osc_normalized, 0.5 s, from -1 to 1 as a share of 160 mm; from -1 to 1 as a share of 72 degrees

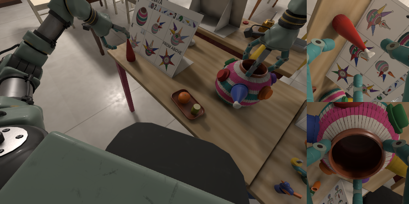R 593 -205 176, 0 0 -100, 91 -42 0, 89, tips 0 -55 146, 45 25 147, -45 25 147. L 618 396 156, 58 -25 -77, 70 64 32, 83, tips 0 49 147, 43 -25 146, -44 -25 147. Base. Head 20 56. Camera 93 25 511, 52 19 -83, 34 -94 0

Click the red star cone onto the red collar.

[0.000, 0.000, 0.000, 0.000, 0.000, 0.000, -0.05, 0.000, 0.000, 0.000, 0.000, 0.000, 0.000, 0.000, 0.000, 0.000, 0.164, -0.074, -0.468, 0.005, 0.005, -0.001, 0.05, 0.000, -0.054, 0.000, -0.038, 0.020, 0.000, 0.039, 0.022, 0.000, 0.000, 0.000, 0.000, 0.000, 0.000]
